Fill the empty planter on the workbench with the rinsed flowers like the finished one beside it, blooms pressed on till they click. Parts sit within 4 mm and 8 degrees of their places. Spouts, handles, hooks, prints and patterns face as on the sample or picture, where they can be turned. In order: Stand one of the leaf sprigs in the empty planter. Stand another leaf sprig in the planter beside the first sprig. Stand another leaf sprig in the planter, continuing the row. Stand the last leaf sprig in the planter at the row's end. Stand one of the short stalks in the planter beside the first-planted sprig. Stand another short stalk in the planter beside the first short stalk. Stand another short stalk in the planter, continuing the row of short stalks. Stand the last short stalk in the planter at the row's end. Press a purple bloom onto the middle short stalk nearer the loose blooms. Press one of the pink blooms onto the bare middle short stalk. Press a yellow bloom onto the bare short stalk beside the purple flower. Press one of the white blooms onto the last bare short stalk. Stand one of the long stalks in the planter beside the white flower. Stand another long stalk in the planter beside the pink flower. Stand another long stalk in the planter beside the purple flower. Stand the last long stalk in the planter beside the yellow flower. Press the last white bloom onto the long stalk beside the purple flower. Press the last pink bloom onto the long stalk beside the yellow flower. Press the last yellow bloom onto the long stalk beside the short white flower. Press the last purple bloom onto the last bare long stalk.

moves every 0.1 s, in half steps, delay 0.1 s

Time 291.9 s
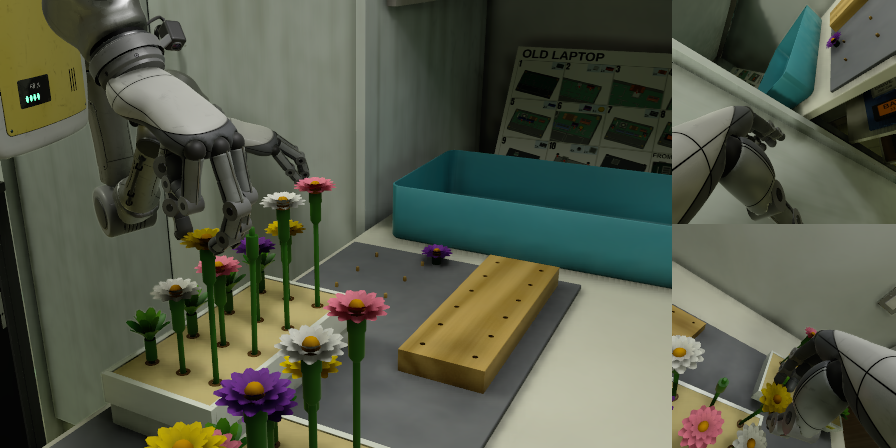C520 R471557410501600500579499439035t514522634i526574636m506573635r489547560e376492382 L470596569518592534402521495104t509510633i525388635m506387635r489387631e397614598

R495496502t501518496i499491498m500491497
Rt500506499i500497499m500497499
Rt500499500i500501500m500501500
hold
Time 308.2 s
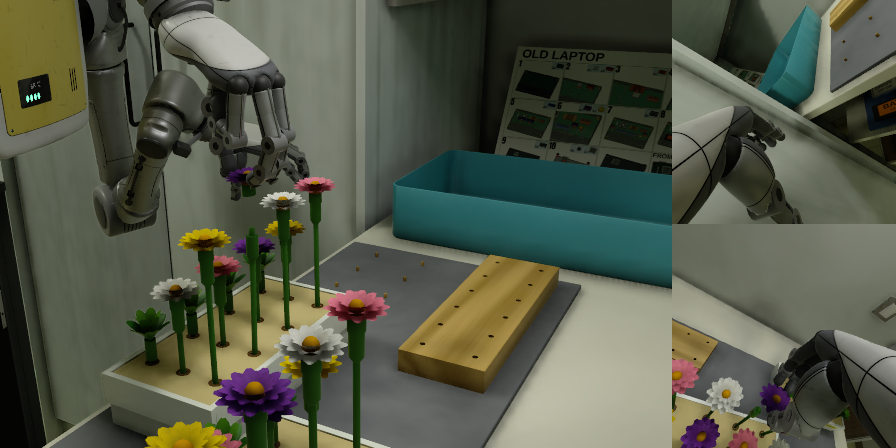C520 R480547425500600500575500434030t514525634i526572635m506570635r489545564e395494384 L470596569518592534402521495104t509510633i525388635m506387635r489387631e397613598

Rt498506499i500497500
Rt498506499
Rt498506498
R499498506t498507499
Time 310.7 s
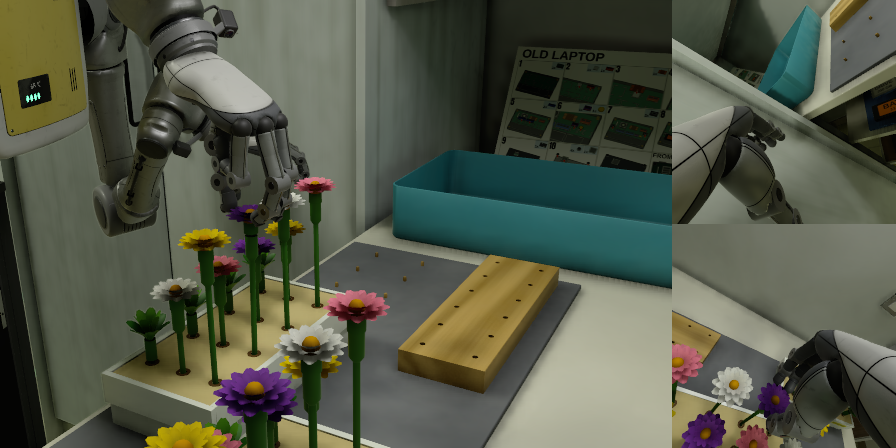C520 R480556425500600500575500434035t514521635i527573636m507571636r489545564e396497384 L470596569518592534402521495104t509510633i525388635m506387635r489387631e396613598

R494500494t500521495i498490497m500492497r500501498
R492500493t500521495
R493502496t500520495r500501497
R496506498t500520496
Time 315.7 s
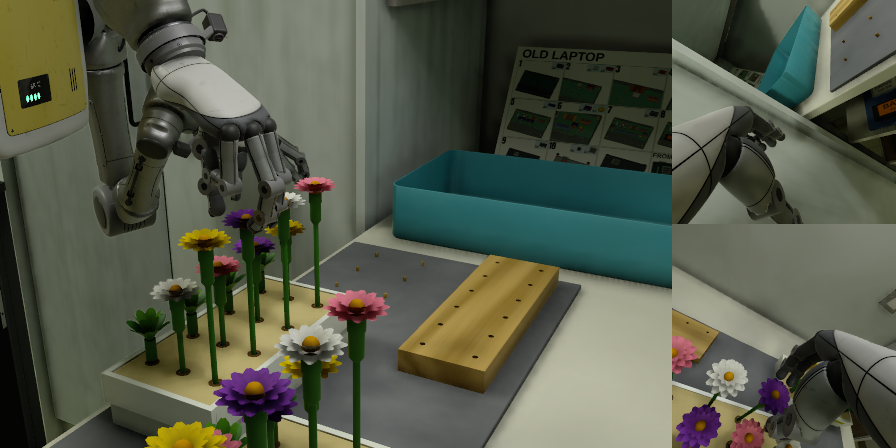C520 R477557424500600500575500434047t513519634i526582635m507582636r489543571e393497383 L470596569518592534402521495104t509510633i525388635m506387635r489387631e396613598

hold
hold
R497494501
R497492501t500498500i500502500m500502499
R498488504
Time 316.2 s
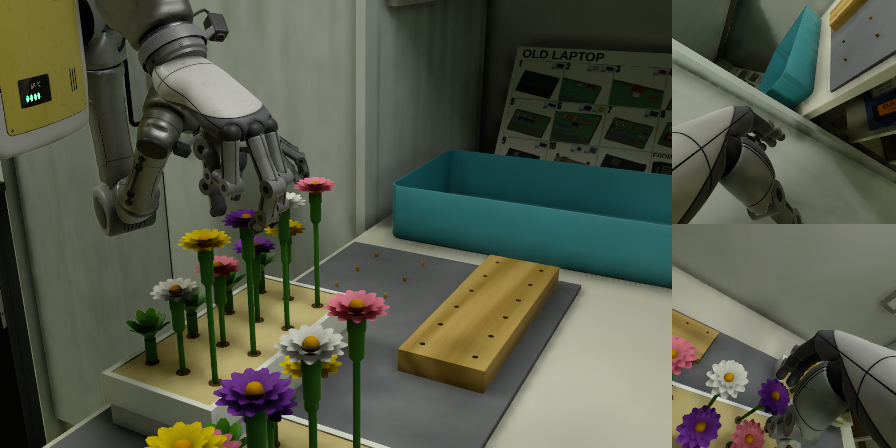C520 R478556424500600500575500434047t513519634i526582635m507582636r489543571e393497383 L470596569518592534402521495104t509510633i525388635m506387635r489387631e396613598

R498484504m500502500
R498478504t499496500i500504500m500504500
R496470503t499493500i500507500m500507500
R487452502500498500500t498490500i500510500m500510500
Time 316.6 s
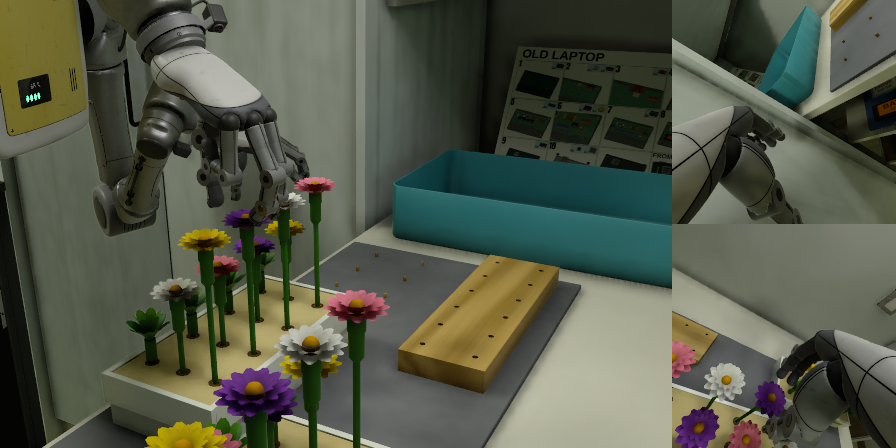C520 R478554424500600500575500434052t513517634i526584635m507585635r489543571e393496383 L470596569518592534402521495104t509510633i525388635m506387635r489387631e396613598

R473436499500496500500t499491500i500509500m500509500
R447432497500490500500
R423438495500486500500
R406446493500484500500
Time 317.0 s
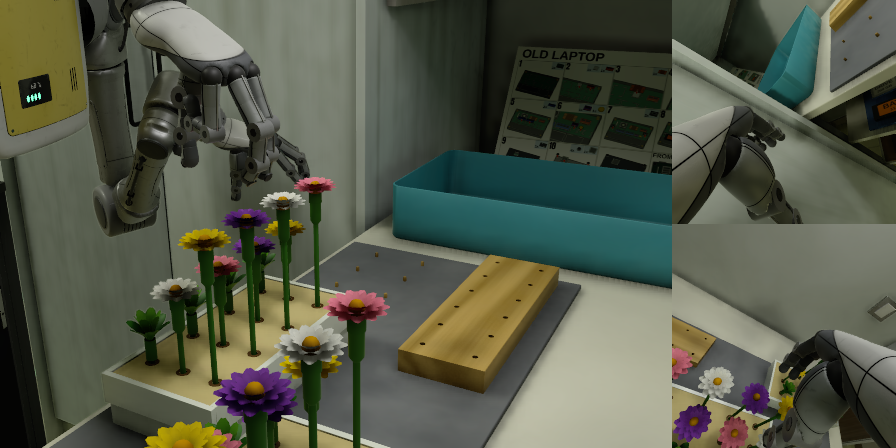C520 R472543423501600500577500436073t511507634i526595635m507596635r489543571e385491383 L471596569518592534402521495104t509510633i525388635m506387635r489387631e396613598

R403454491500484500500
R412464491499484502500
R423474495501486503500
R441486496501490503500
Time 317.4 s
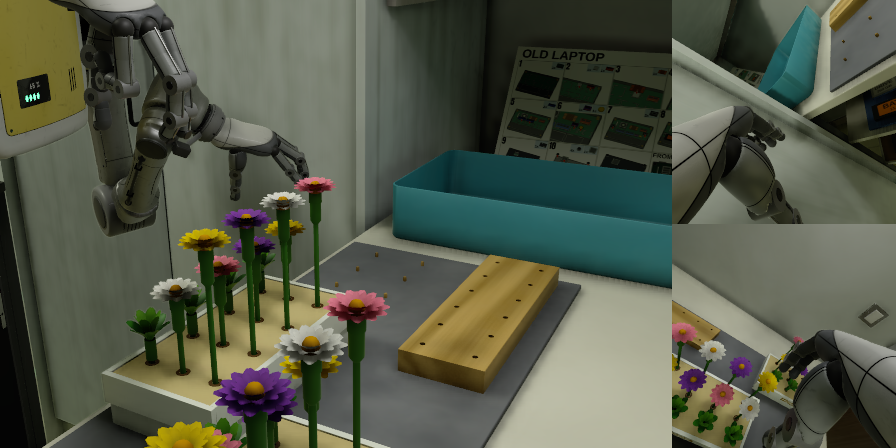C520 R454533421501600499584499445074t511506634i526596635m507596635r489543571e360482386 L470596569518592534402521495104t509510633i525388635m506387635r489387631e396613598

R456494497502492501500
R473500499
R486502501
hold
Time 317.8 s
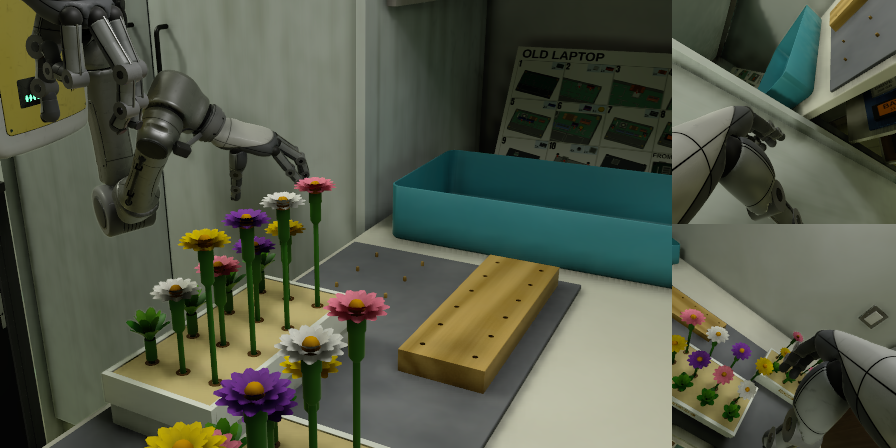C520 R444532420500600500587500451074t511506634i526596635m507596635r489543571e345478391 L470596569518592534402521495104t509510633i525388635m506387635r489387631e397613598

R499500502
hold
hold
hold
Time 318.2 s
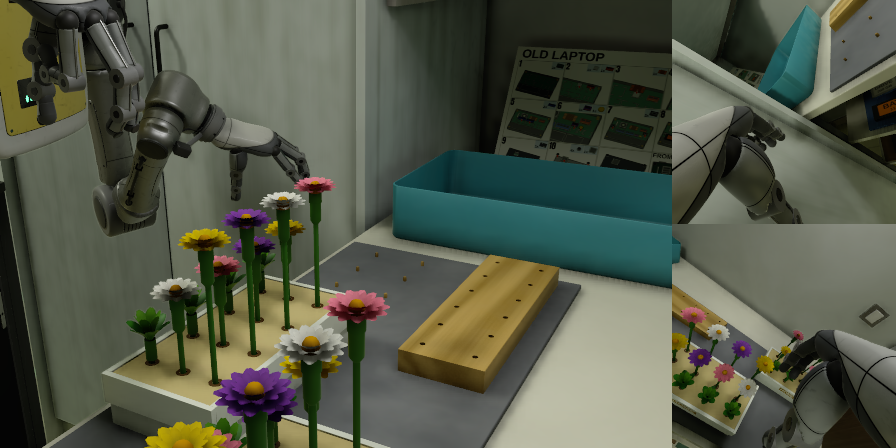C520 R444532420500600500587500450074t511506634i526596635m507596635r489543571e344477391 L470596568518592534402521495104t509510633i525388635m506387635r489387631e396613598

hold
hold
hold
hold
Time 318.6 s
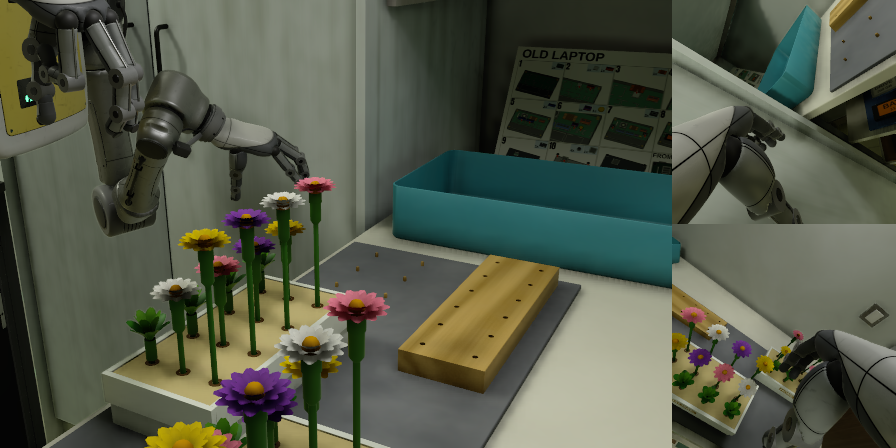C520 R444532420500600500587500450074t511506634i526596635m507596635r489543571e344477391 L470596569518592534402521495104t509510633i525388635m506387635r489387631e396613598

hold
hold
hold
hold
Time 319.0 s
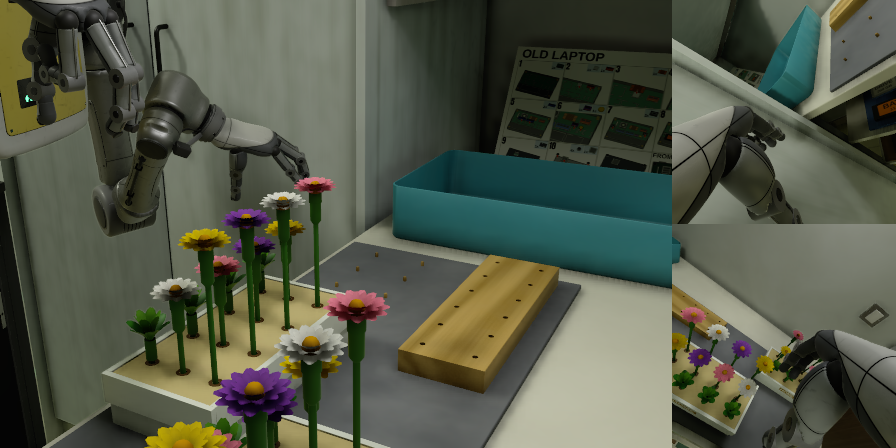C520 R444532420500600500587500450074t511506634i526596635m507596635r489543571e344478391 L470596569518592534402521495104t509510633i525388635m506387635r489387631e396613598

done
